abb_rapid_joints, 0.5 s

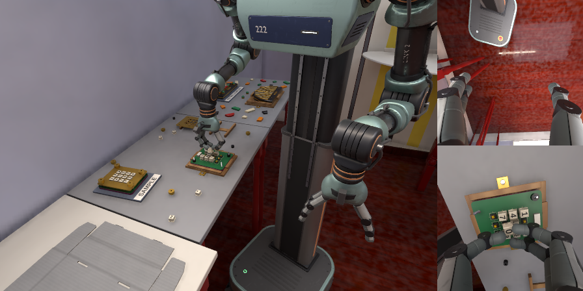R joints -49 16 128 11 -77 89, 154 -282 67, 0 0 -100, 20 -98 0, 6, tips 0 -15 130, 12 11 132, -12 6 130. L joints -28 4 128 4 -100 -75, 262 250 116, 0 0 -100, -21 98 0, 126, tips 0 75 145, 12 -74 147, -12 -74 147. Torso joints 924. Base. Camera 747 362 621, -60 -60 -53, -68 73 -6
T_ROB_R: MoveAbsJ [-49.4,16.3,127.6,10.6,-77.1,88.9], vmax, fine, tool0;
T_ROB_R: g_MoveTo 6.1;
T_ROB_R: Set_thumb [0.0,-14.9,129.8];
T_ROB_R: Set_index [11.5,10.9,131.8];
T_ROB_R: Set_middle [-11.5,5.8,130.0];
T_ROB_L: MoveAbsJ [-28.0,4.5,127.7,3.9,-99.5,-75.0], vmax, fine, tool0;
T_ROB_L: g_MoveTo 126.1;
T_ROB_L: Set_thumb [0.0,75.1,145.4];
T_ROB_L: Set_index [11.5,-74.1,146.5];
T_ROB_L: Set_middle [-11.5,-74.1,146.5];
Set_torso [923.9];
Set_base [0.0,0.0,0.0];

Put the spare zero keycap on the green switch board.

T_ROB_R: MoveAbsJ [-50.9,5.5,125.0,3.9,-74.0,87.3], vmax, fine, tool0;
T_ROB_R: g_MoveTo 0.0;
T_ROB_R: Set_thumb [0.0,-12.2,128.5];
T_ROB_R: Set_index [11.5,6.0,128.8];
T_ROB_R: Set_middle [-11.5,6.2,129.9];
T_ROB_L: MoveAbsJ [-28.1,4.6,127.7,4.0,-99.4,-75.0], vmax, fine, tool0;
Set_base [0.1,0.1,0.0];
